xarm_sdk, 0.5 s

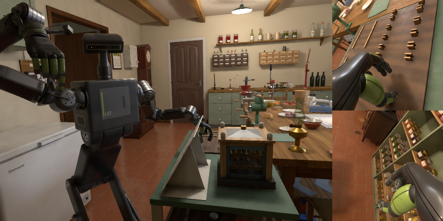R 373 -357 488, 0 0 -100, 100 0 0, 22, tips 15 21 124, 15 72 125, 6 43 74, -10 40 66, -21 39 60. L 208 579 69, 0 0 -100, -31 -95 0, 43, tips 15 -18 125, 24 -75 126, 6 -76 125, -10 -41 66, -21 -39 60. Base. Camera 1015 -582 514, -70 70 -17, 71 70 -4
right.set_servo_cartesian([373.4, -357.1, 487.6, -180.0, -0.1, 90.0])
right.set_gripper_position(191)
right.move_thumb(14.6, 21.1, 124.2)
right.move_index(15.2, 72.0, 125.1)
right.move_middle(6.0, 43.5, 74.4)
right.move_ring(-10.0, 40.1, 65.9)
right.move_little(-21.3, 39.3, 59.5)
left.set_servo_cartesian([208.2, 579.3, 69.1, -179.8, 0.0, -18.0])
left.set_gripper_position(377)
left.move_thumb(15.1, -17.8, 124.5)
left.move_index(23.6, -75.2, 125.6)
left.move_middle(6.3, -75.6, 125.5)
left.move_ring(-9.8, -40.6, 65.6)
left.move_little(-21.3, -39.1, 59.5)
base.move(0.0, 0.0, 0.0)

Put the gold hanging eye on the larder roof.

right.set_servo_cartesian([373.1, -357.3, 487.6, -180.0, 0.0, 90.0])
right.move_thumb(14.8, 21.0, 124.2)
right.move_index(15.0, 72.2, 125.1)
right.move_middle(6.0, 43.5, 74.5)
right.move_ring(-10.1, 40.1, 65.9)
right.move_little(-21.0, 39.3, 59.7)
left.set_servo_cartesian([159.5, 574.4, 68.0, -179.8, -0.1, -1.4])
left.set_gripper_position(376)
left.move_thumb(14.5, -18.7, 123.8)
left.move_middle(6.3, -75.2, 124.8)
left.move_ring(-9.8, -40.6, 65.7)
left.move_little(-21.4, -39.5, 59.2)
